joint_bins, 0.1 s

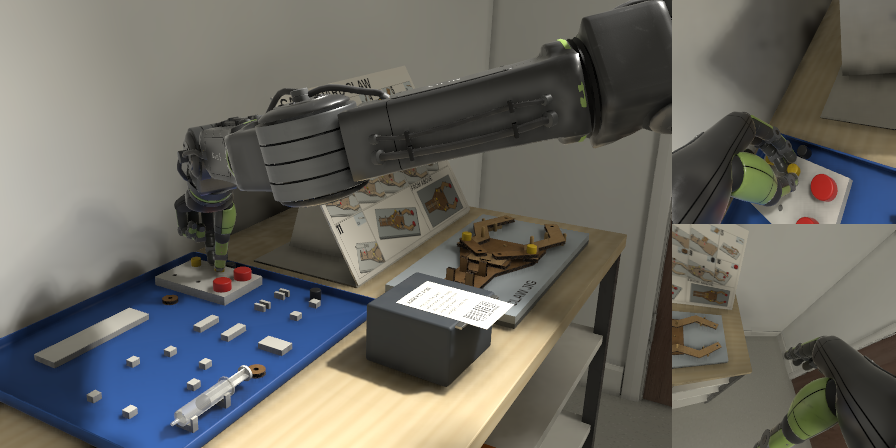R joints 115 46 -76 128 -93 99 -100, 381 -138 362, 0 0 -100, 100 0 0, 96, tips 15 -12 123, 21 106 124, 4 106 125, -13 107 122, -28 104 102. L joints 52 66 -60 63 85 -39 -8, 559 542 39, 5 0 -100, -100 -2 -5, 7, tips 15 -35 125, 24 -59 125, 7 -55 125, -10 -40 66, -21 -39 59. Torso joints 417. Base. Camera -465 675 450, 90 -28 -33, -29 -96 0

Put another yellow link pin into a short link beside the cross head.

128 128 128 128 128 128 128 255 128 128 128 128 128 128 128 128 128 128 128 128 128 128 128 129 129 129 130 127 126 129 26 128 128 128 128 129 128 128 128 128 128 128 128 128 128 128 128 128 128 128
